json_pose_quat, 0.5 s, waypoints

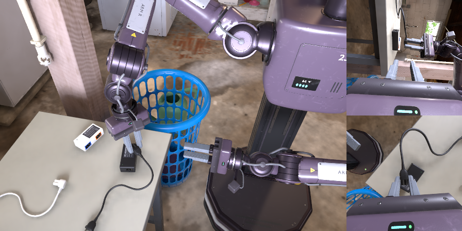R 329 -484 870, 9 12 -99, 75 -66 -1, 21. L 303 -328 860, -2 -100 -1, 0 -1 100, 30. Camera 806 -259 1532, -68 -15 -72, -22 98 0
{"right": {"position": [0.329, -0.484, 0.870], "rotation": [0.035, -0.909, -0.411, -0.065], "gripper": 0.021}, "left": {"position": [0.303, -0.328, 0.860], "rotation": [0.703, 0.711, -0.008, -0.005], "gripper": 0.030}}

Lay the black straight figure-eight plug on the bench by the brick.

{"right": {"position": [0.301, -0.584, 0.847], "rotation": [0.031, -0.912, -0.405, -0.065], "gripper": 0.000}, "left": {"position": [0.301, -0.315, 0.861], "rotation": [0.705, 0.709, -0.010, -0.005]}}
